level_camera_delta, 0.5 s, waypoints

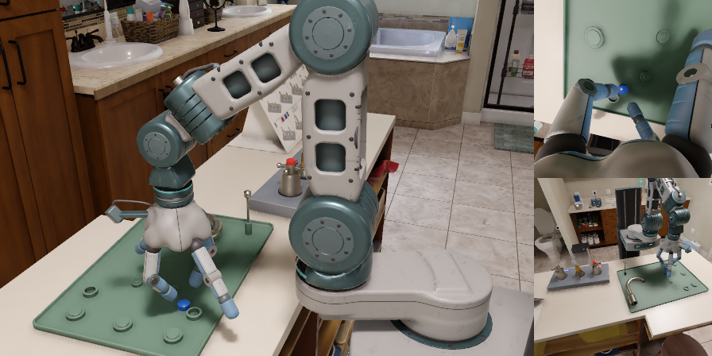R -143 536 718, 1 100 0, 71 -1 70, 29, tips 0 -24 157, 124 0 138, 0 24 158, -124 0 138. Base. Camera 589, 0 43 90, 100 1 0

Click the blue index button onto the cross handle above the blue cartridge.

R499514501500500500501i500500501m500500500r500500500 B500500500
